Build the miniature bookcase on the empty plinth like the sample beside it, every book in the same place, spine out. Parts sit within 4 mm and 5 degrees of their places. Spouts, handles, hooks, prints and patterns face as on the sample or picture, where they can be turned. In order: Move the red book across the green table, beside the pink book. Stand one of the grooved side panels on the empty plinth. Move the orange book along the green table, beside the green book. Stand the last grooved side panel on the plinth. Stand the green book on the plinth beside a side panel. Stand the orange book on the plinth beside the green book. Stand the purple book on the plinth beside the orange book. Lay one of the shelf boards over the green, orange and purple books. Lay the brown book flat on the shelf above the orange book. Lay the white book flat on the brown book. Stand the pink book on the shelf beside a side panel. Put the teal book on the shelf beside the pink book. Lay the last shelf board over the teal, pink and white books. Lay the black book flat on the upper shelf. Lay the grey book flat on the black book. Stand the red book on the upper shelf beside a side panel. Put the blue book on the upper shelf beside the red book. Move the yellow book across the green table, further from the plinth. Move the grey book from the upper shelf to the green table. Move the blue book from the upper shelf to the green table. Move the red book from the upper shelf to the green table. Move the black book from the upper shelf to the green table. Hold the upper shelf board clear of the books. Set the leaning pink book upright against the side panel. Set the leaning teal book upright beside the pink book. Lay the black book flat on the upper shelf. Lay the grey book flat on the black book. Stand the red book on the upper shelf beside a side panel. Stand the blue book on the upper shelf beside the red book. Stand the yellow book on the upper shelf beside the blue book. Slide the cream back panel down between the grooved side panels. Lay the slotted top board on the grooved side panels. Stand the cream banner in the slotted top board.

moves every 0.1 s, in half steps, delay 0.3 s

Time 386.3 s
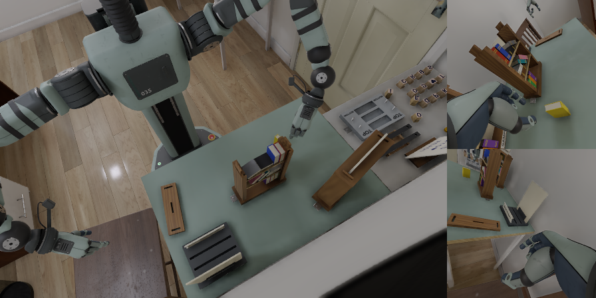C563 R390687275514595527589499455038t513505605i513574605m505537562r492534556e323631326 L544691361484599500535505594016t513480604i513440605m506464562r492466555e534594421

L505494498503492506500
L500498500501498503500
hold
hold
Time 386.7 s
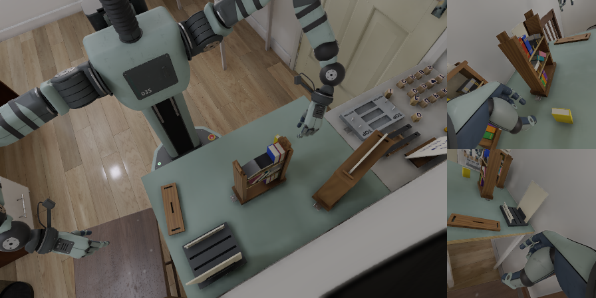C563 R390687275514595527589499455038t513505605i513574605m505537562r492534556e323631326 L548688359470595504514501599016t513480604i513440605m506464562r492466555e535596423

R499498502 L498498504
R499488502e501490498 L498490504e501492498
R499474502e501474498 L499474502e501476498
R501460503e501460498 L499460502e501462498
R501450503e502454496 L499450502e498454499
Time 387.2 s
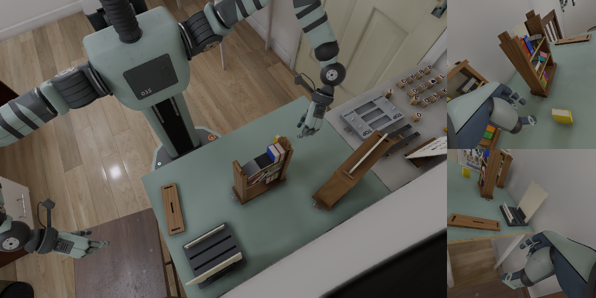C563 R390687275514595527589499455038t513505605i513574605m505537562r492534556e323631326 L548687359469595504513500599016t513480604i513440605m506464562r492466555e535596423

R499446502e502454496 L501446503e498452499
R499450502e501454498 L499450502e498456499
R498458504e501458498 L499458502e501462498
R499460502e502460496 L499462502e502462496
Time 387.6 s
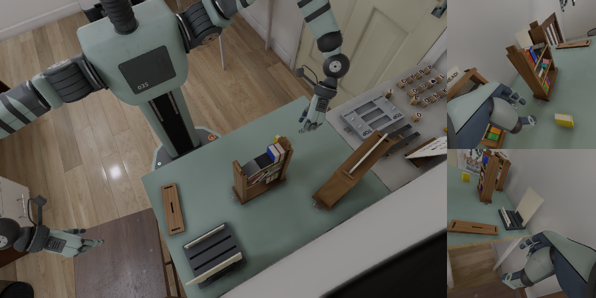C563 R390677275514595527589499455038t513505605i513574605m505537562r492534556e323624326 L548678359469595504513500599016t513480604i513440605m506464562r492466555e535588423

R499470502e502460496 L499470502e506466494
hold
hold
hold
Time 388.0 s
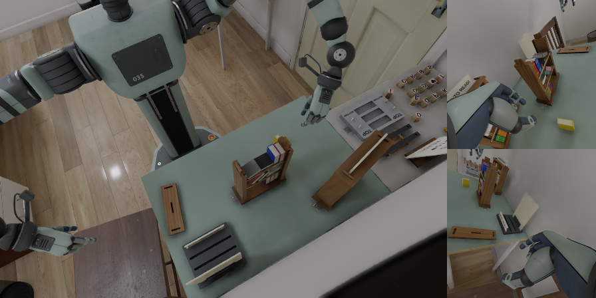C563 R390668275514595527589499455038t513505605i513574605m505537562r492534556e323614326 L548669359469595504513500599016t513480604i513440605m506464562r492466555e535578424

hold
hold
hold
B500507500
B500519499
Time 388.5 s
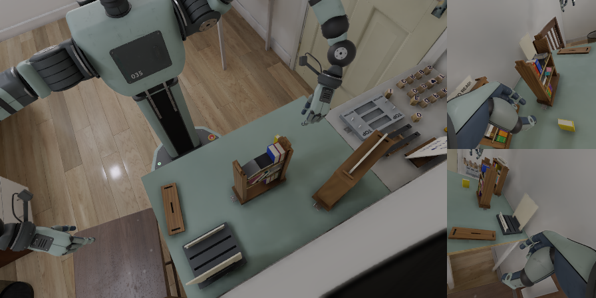C563 R390667275514595527589499455038t513505605i513574605m505537562r492534556e323611326 L548668359469595504513500599016t513480604i513440605m506464562r492466555e535576423

B500534498
B499545498
R511492508 B499553498
B500555498
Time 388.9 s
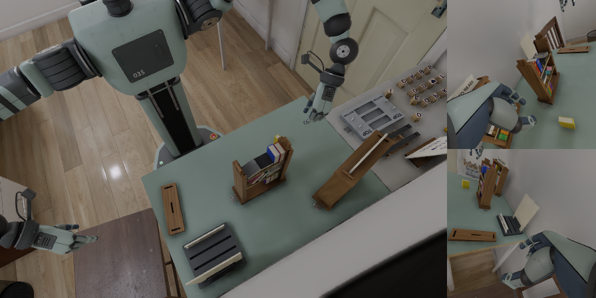C563 R391668276515595527589499455038t513505605i513574605m505537562r492534556e326611328 L550667360470595504514500599016t513480604i513440605m506464562r492466555e538576425

B500554497
B499547498
L494496499 B499536498
B500523499
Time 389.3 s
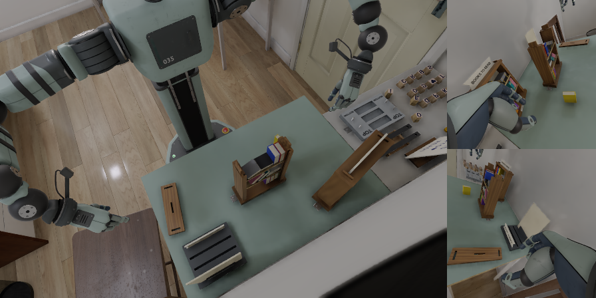C563 R414667289514595526589499454038t513505605i513574605m505537562r492534556e344611339 L573668372469595504514501599016t513480604i513440605m506464562r492466555e558576434

B500509500
hold
hold
hold
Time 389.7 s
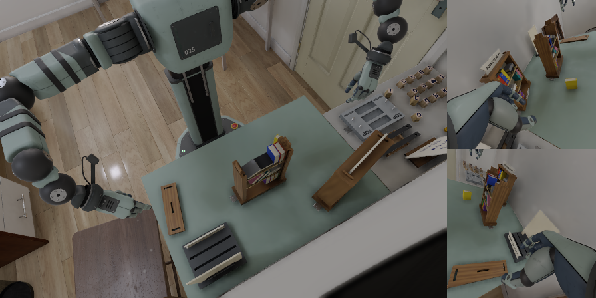C563 R426667296514595526589499454038t513505605i513574605m505537562r492534556e359611347 L586668379469595504515501599016t513480604i513440605m506464562r492466555e572576442

hold
hold
hold
hold
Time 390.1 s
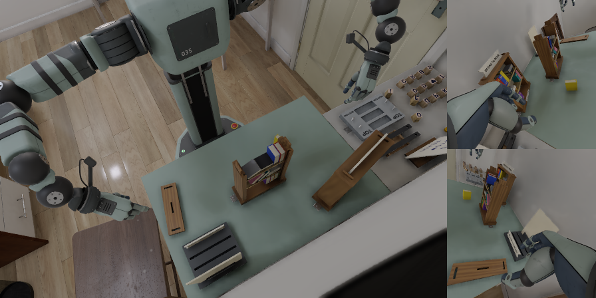C563 R424668294515595527589499454038t513505605i513574605m505537562r492534556e359611347 L584668377470595504515500599016t513480604i513440605m506464562r492466555e572576442

hold
L487494495501498498500t500503500i500498500
L477488488499494497500t500506500i500495500
L459478475500490496500t500509500i500491500
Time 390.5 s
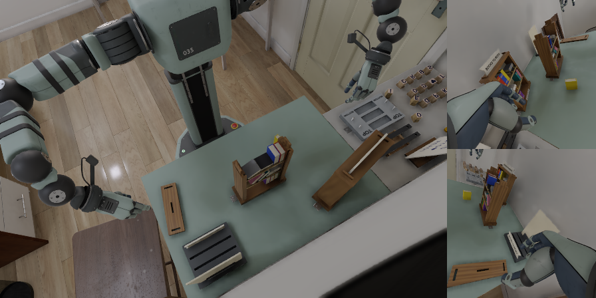C563 R425667295515595527589499454038t513505605i513574605m505537562r492534556e359611347 L585668378469595504515500599016t513480604i513440605m506464562r492466555e573576442

L441472461501486494500t500511500i500489500
L423466449500482491500t500510500i500491500
L408460439501480489500i500494500
L402462436502478487500
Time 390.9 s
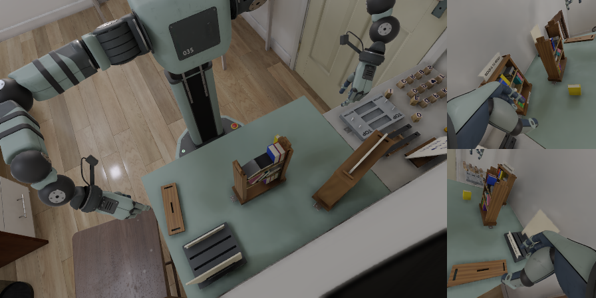C563 R425667295515595527589499454038t513505605i513574605m505537562r492534556e359611347 L578665373472596503509500600025t513487604i513434605m505464562r492466555e570572441

L400464436500478487500
L402470436501478489500
L400474436501478489500
L401484434501478489500
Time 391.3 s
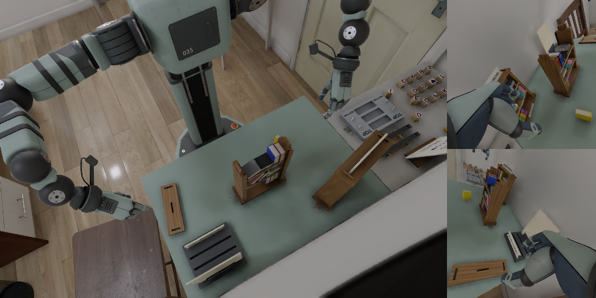C563 R425667295515595527589499454038t513505605i513574605m505537562r492534556e359611347 L559657359480598500493498600037t513495604i513427605m505464562r492466555e558561434

L401492434502478492500
L401504434502480492500
L401514434503480490500
L405526436503482490500e418532424
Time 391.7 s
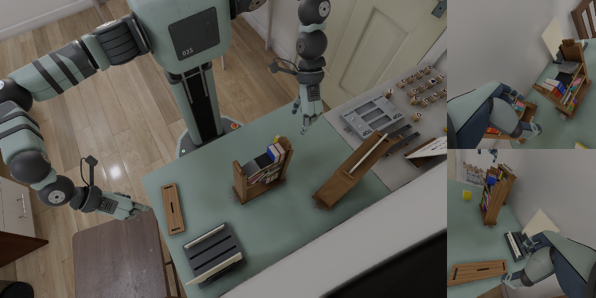C563 R425667295515595527589499454038t513505605i513574605m505537562r492534556e359611347 L537652344489599499476499597037t513495604i513426605m505464562r492466555e538552419

L408534439502482492500e456550424
L425540448501484494500e476556429
L442544459502488496500e482558435
L466538478501494498500e496548451
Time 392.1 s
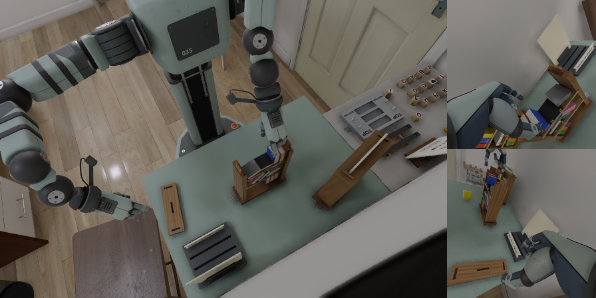C563 R425667295515595527589499454038t513505605i513574605m505537562r492534556e359611347 L518656331496600500464498593037t513495604i513426605m505464562r492466555e516555402

L487528495e510534471
L498514504498500499500e510520485
L503502504
hold
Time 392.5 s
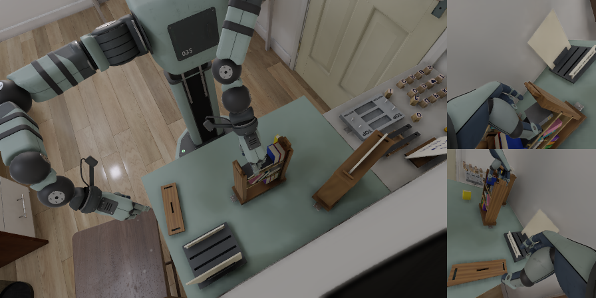C563 R425667295515595527589499454038t513505605i513574605m505537562r492534556e359611347 L505665321499600502456498590037t513495604i513426605m505464562r492466555e512566389

hold
hold
hold
hold
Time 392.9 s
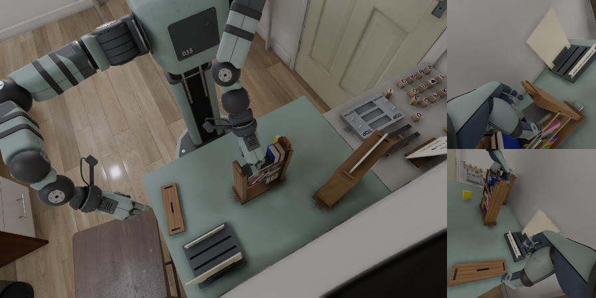C563 R425667295515595527589499454038t513505605i513574605m505537562r492534556e359612347 L505667321499600501456499590037t513495604i513426605m505464562r492466555e514568387

hold
hold
L503498504
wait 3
L501506503
L503514504e509518487
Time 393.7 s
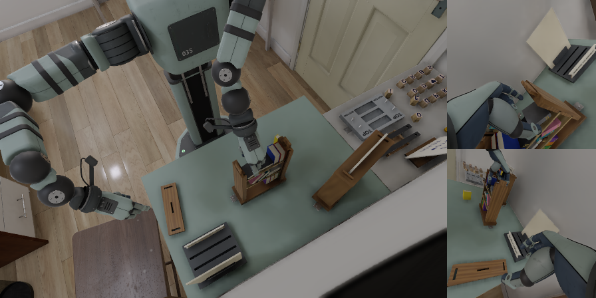C563 R425667295515595527589499454038t513505605i513574605m505537562r492534556e359612347 L505667321499600501456499590037t513495604i513426605m505464562r492466555e514568387

L503524504501498498500e519526481
L504528502
L504526502
L503518504e509520487
hold
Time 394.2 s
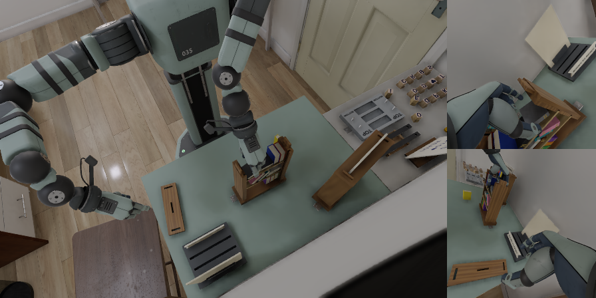C563 R425667295515595527589499454038t513505605i513574605m505537562r492534556e359612347 L505670321500600502455499590037t513495604i513426605m505464562r492466555e516571385

hold
hold
hold
L501500503t500495500i500504500
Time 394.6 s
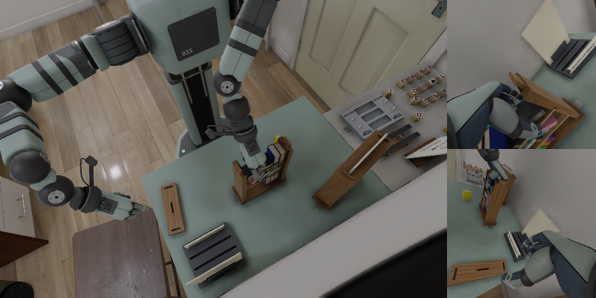C563 R425667295515595527589499454038t513505605i513574605m505537562r492534556e359611347 L506674321500600502455499589037t513495604i513426605m505464562r492466555e518575383

Lt500494500i500505500
Li500505500
Lt500496500i500505500
Lt500496500i500505500
Li500505500
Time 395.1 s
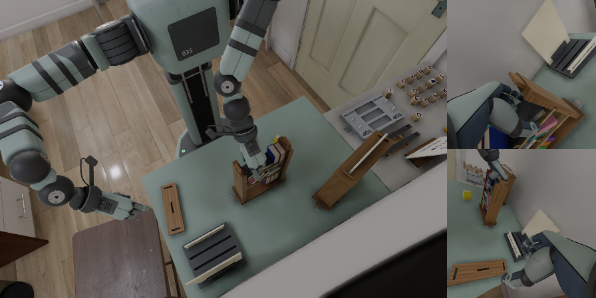C563 R425667295515595527589499454038t513505605i513574605m505537562r492534556e359611347 L506674321500600502455499589031t513491604i513430605m505464562r492466555e518575383

Lt500496500i500505500
Lt500496500i500502500
Li500504500
Lt500492499i501508499m500500498r500500498
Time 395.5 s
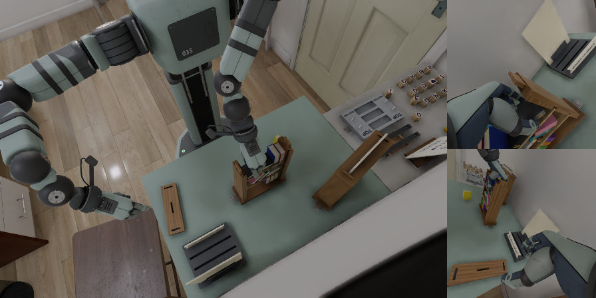C563 R425667295515595527589499454038t513505605i513574605m505537562r492534556e359611347 L506674321500600502455499589025t513487604i513435605m505464562r492466555e518575383

Lt500488498i501513498m500500497
Lr500500497
Lt501486497i501514497m500500497
Lm500500497r500500498
L500492504t501486498r500500498
L500482504m500500497r500500498
L500476518499500502500
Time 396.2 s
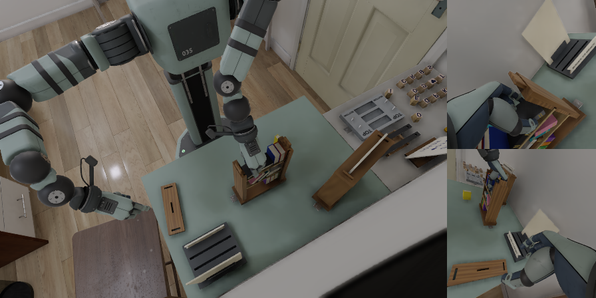C563 R425667295515595527589499454038t513505605i513574605m505537562r492534556e359611347 L506674321500600502455499589023t513486604i513437605m506464559r492466553e518575383

L499478542496500507500m500500498r500500498
L501494568494498512500
L502520593492498516500m500499498r500499498
L502546602492498520500
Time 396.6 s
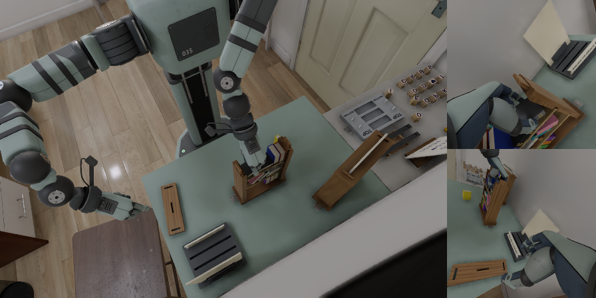C563 R425667295515595527589499454038t513505605i513574605m505537562r492534556e359611347 L505671322500600502455498589023t513486605i512437605m506463555r492466551e518572384

L503570596493496523500
L503586591494496521500r500499499
L500592588493498519500
L498594587493498514500e513606448
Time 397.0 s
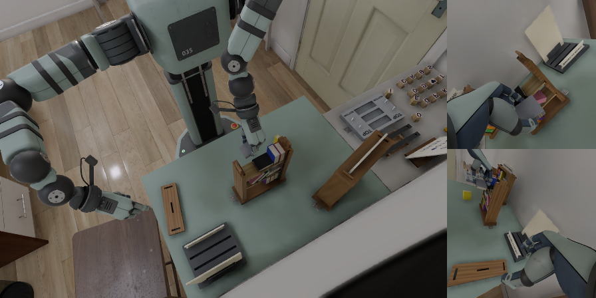C563 R425667295515595527589499454038t513505605i513574605m505537562r492534556e359611347 L505675340488599496454498589023t513486605i512437605m506463553r492465548e526570388

L497592581491500509500
L494592573490502506500
L495584558491502504500
L499568538
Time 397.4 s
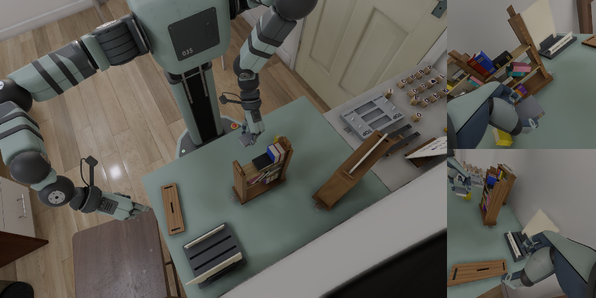C563 R425667295515595527589499454038t513505605i513574605m505537562r492534556e359611347 L505693357475596491453496588023t513486605i512437605m506463553r492464548e531587379

L503548515
L504524502498500499500e462510494
L500508500e487504500
Le497500501
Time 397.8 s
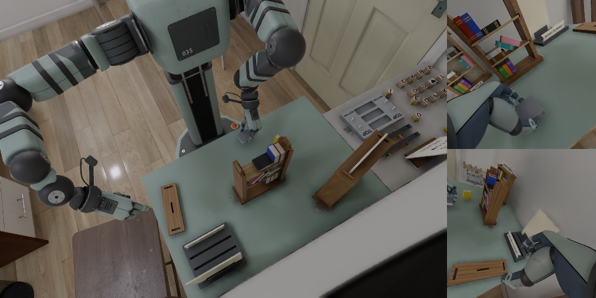C563 R425667295515595527589499454038t513505605i513574605m505537562r492534556e359611347 L504712371471595486454499589023t513486605i512437605m506463553r492464548e528612372

Le497496501
Le497496501
Le497498501
Le497498501
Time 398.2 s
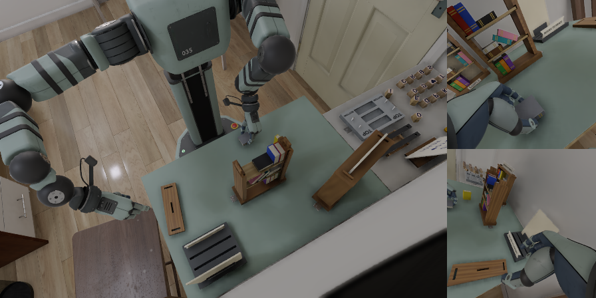C563 R425667295515595527589499454038t513505605i513574605m505537562r492534556e359611347 L504717371471595485454500589023t513486605i512437605m506463553r492464548e523614371

Le497496501
Le497498501
Le497500501
Le497498501
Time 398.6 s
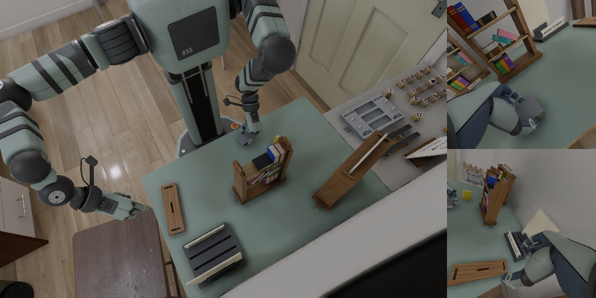C563 R425667295515595527589499454038t513505605i513574605m505537562r492534556e359611347 L504717371471595485454500589023t513486605i512437605m506463553r492464548e523614371

Le497496501
Le497498501
Le506500501
Le529500506
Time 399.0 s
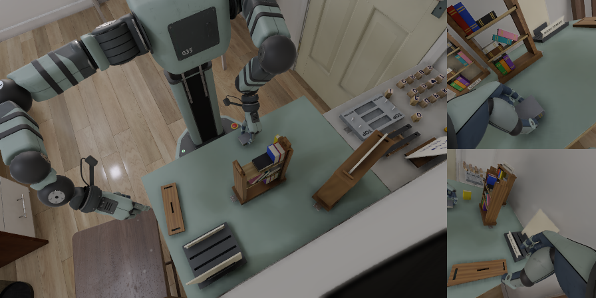C563 R425667295515595527589499454038t513505605i513574605m505537562r492534556e359611347 L504717371471595485454500589023t513486605i512437605m506463553r492464548e523614371

Le545498512
Le548500516
Le545504512
Le545506517
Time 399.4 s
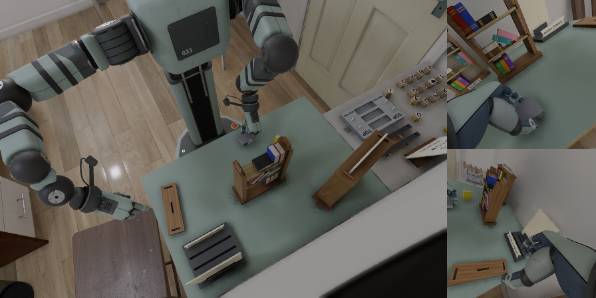C563 R425667295515595527589499454038t513505605i513574605m505537562r492534556e359611347 L504717371472595485454500589023t513486605i512437605m506463553r492464548e526614371

Le543506517
Le536506514
Le534508517
Re502500496 L501500503499502502500e523510512
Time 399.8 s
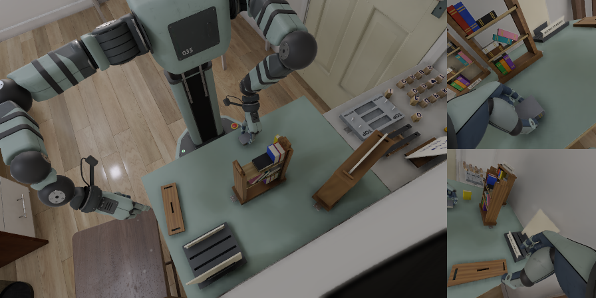C563 R425667295515595527589499454038t513505605i513574605m505537562r492534556e359611347 L504717371472595485454500589023t513486605i512437605m506463553r492464548e538615375

L499504502e486498493
L500506500498504504500e449492476
L498508499500504504500e444490474
L500508500500502504500e454496481
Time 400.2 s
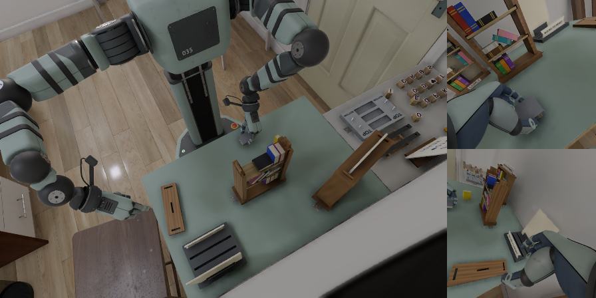C563 R425667295515595527589499454038t513505605i513574605m505537562r492534556e359611347 L504717372471595485454500589023t513486605i512437605m506463553r492464548e545618378

L502504501e475498492
hold
hold
hold
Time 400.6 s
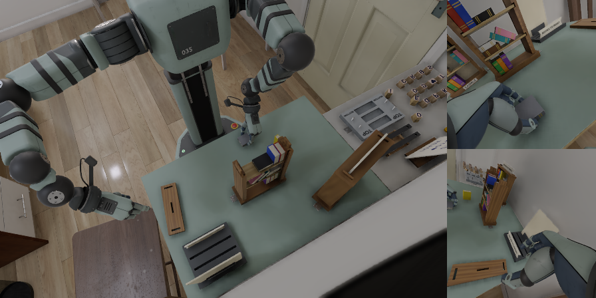C563 R425667295515595527589499454038t513505605i513574605m505537562r492534556e359611347 L504719371469594486456499590023t513486605i512437605m506463553r492464548e534616373

hold
hold
L501500503
hold
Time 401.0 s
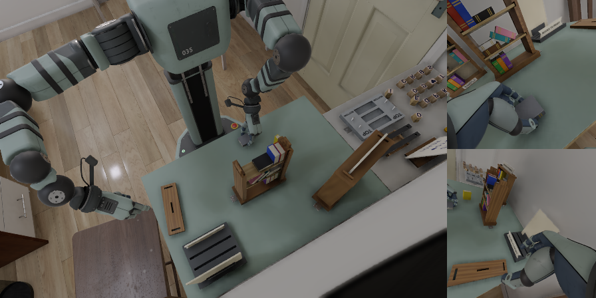C563 R425667295515595527589499454038t513505605i513574605m505537562r492534556e359611347 L504719371468594485456499590023t513486605i512437605m506463553r492464548e533616373

hold
Lt500491499i501509499
Lt500498500i500502500
Lt500501500i500499500
hold
L501502503t500501500i500499500
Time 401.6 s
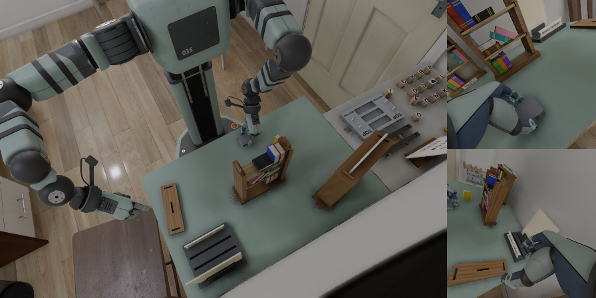C563 R425667295515595527589499454038t513505605i513574605m505537562r492534556e359611347 L504719371468594485456499590024t512487605i512437605m506463553r492464548e533616373

Lt500501500i500499500
Lt500504500i500496500
Lt500507500i500493500m500501503r500501503
Lt500507500i500492500m500501506r500501504
Lm500501507r500501505
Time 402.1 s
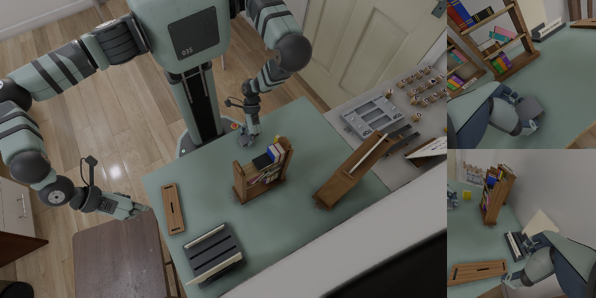C563 R425667295515595527589499454038t513505605i513574605m505537562r492534556e359611347 L504720371468594485456499590027t512488605i512435605m506463553r492464548e533616373

Lt500502500r500501505
Lm500500504
R504496505 L503494504
R514492507500502500500 L503484504r500500501
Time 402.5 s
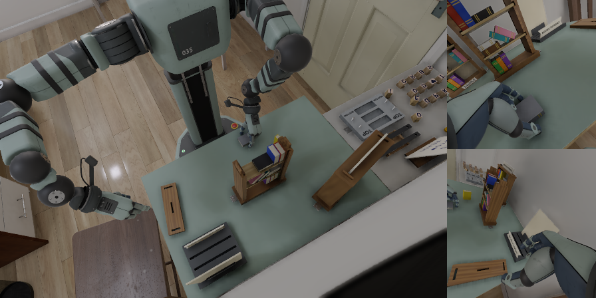C563 R425667295515595527589499454038t513505605i513574605m505537562r492534556e359611347 L504720371468594485456499590037t512495605i512427605m506464559r492466552e533616373

R531488514500506500500 L508472502r500500501
R553480523501510498500 L523464503501504498500e500456500
R577472530502514496500 L545460500504506497500e504444505
R597466539502516496500 L575452498508510497500e520430517
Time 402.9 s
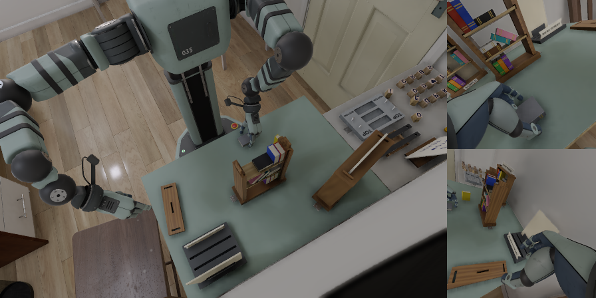C563 R426667295515595527588499453038t513505605i513574605m505537562r492534556e359611347 L504718371468594485456499590038t512496605i512427605m506464562r492466555e534615373

R609464542504518497500 L599448499509514496500
R615464543504520497500 L613448499507518495500
R614468545502522496500 L617450504506520496500
R611472546503522495500 L619454509504522497500
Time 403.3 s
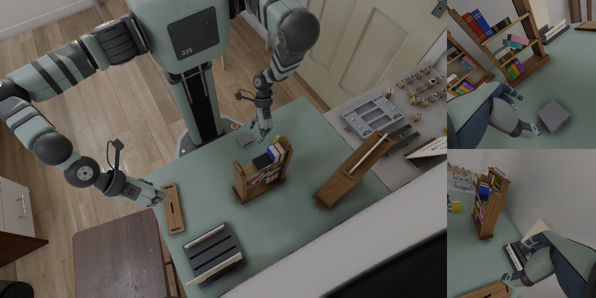C563 R445661302520594526583498444038t513505605i513574605m505537562r492534556e361609345 L516708370470595492461496592038t512496605i512427605m506464562r492466555e535603375

R612476544503522495500 L619460514501526498500
R614480545505522496500e595466450 L621466517498528499500
R616486546505522496500e607468454 L624470521495528502500
R616496546505522496500e621468461 L625472524494530504500
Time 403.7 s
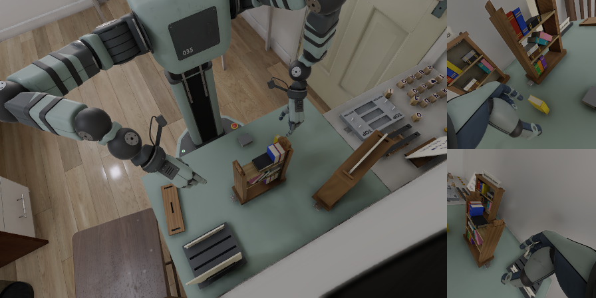C563 R467655310525593525574498433038t513505605i513574605m505537562r492534556e371603337 L539698371471596499473493596038t512496605i512427605m506464562r492466555e548587387

R614504545503520495500e629472472 L617476526495530502500
R614510545502520496500e640480482 L602480525495528502500
R609514542504522497500 L582482520495522502500
R589524537504518497500 L554488512496514503500
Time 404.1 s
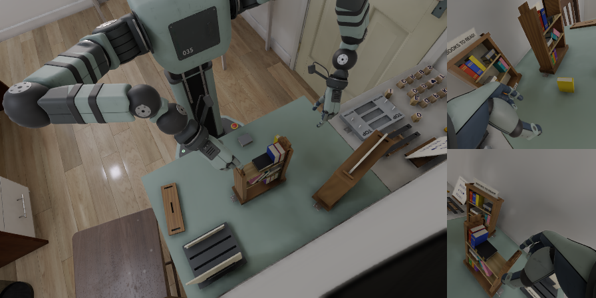C563 R496652321533591523560499420038t513505605i513574605m505537562r492534556e395595327 L570691376471596502498497600038t512496605i512427605m506464562r492466555e562585400

R564530528502512496500 L528492507497508501500
R533530515500508496500 L508494502
R509524505
R497512501
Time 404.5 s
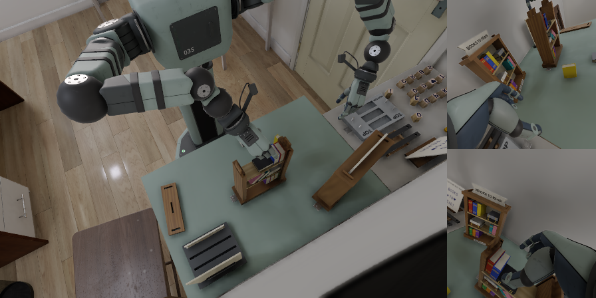C563 R519657330537590521549500413038t513505605i513574605m505537562r492534556e424591326 L586688380470595504513500599038t512496605i512427605m506464562r492466555e571590410

R496504503
hold
hold
hold
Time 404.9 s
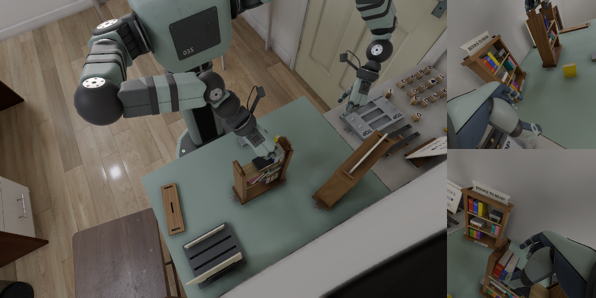C563 R522661330540590520546499411038t513505605i513574605m505537562r492534556e431594326 L586687379470595504513501599038t512496605i512427605m506464562r492466555e572591411

hold
hold
hold
hold
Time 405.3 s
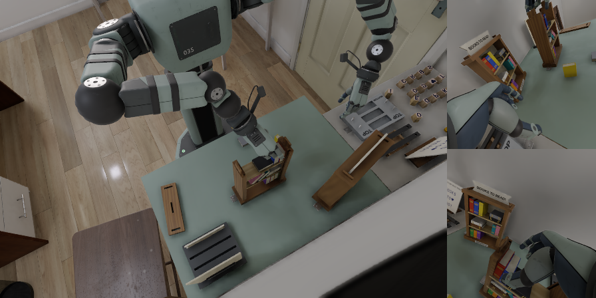C563 R522661331539590520547499412038t513505605i513574605m505537562r492534556e431594326 L587688380470595503513501599038t512496605i512427605m506464562r492466555e572591411

R496498500 L494498499
hold
L494496499
hold
R496500503
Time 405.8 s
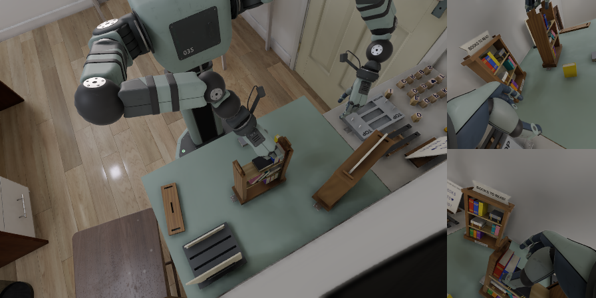C563 R522661331539590520547499412038t513505605i513574605m505537562r492534556e431594326 L586687379470595503513501599038t512496605i512427605m506464562r492466555e572591411

hold
R496504503
R497512501
R497520501502500501500
